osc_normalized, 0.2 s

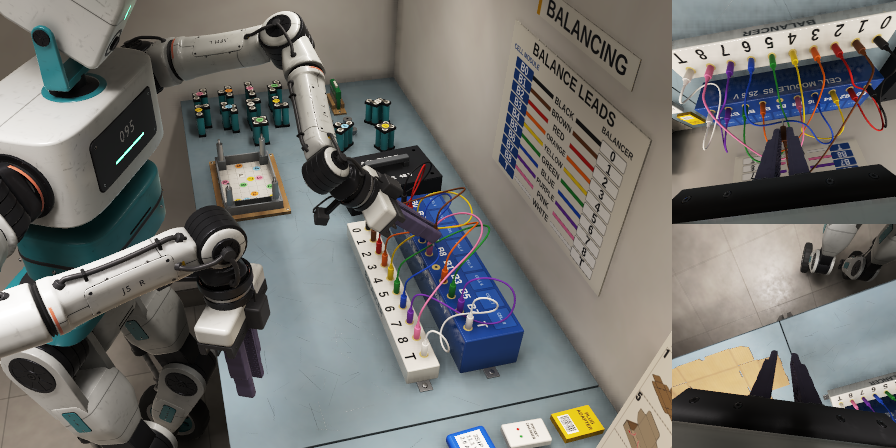R 459 -300 193, 9 0 -100, 0 100 0, 24. L 659 110 177, 66 37 -65, -47 88 2, 10. Base. Camera 730 -879 982, -19 75 -63, 97 25 0

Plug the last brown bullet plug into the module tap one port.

[0.000, 0.000, 0.000, 0.000, 0.000, 0.000, 0.62, 0.041, 0.021, -0.163, 0.000, 0.000, 0.000, 0.98, 0.000, 0.000, 0.000]
